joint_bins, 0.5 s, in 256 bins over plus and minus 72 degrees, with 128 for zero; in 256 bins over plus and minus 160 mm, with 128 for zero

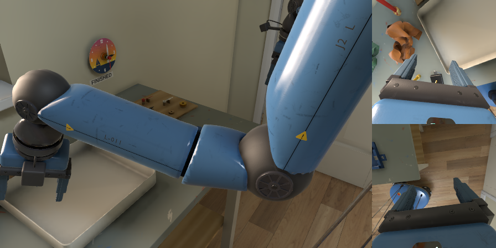R joints 5 13 94 4 -98 151, 546 -239 147, 16 5 -99, 43 -90 3, 94. L joints 43 4 101 4 -84 118, 429 521 137, 31 21 -93, -28 -91 -30, 82. Torso joints 750. Base. Camera -67 533 544, 70 -49 -53, -56 -83 2

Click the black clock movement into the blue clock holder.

128 128 128 128 128 128 255 169 116 126 163 131 127 222 128 128 128 128
